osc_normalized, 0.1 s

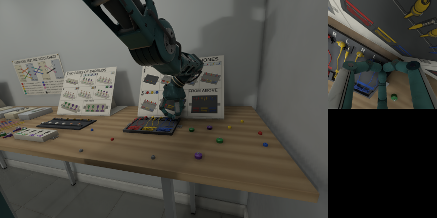R 363 422 16, -8 6 -99, 84 -53 -10, 5, tips 0 -11 136, 9 5 137, -10 6 136. Base. Camera 195 -172 255, 20 93 -30, 97 -24 -10

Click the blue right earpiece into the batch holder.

[0.009, -0.017, 0.070, -0.017, -0.024, 0.000, 0.80, 0.000, -0.009, 0.000, 0.016, 0.008, -0.002, -0.010, 0.007, 0.000, 0.000, 0.000, 0.000]
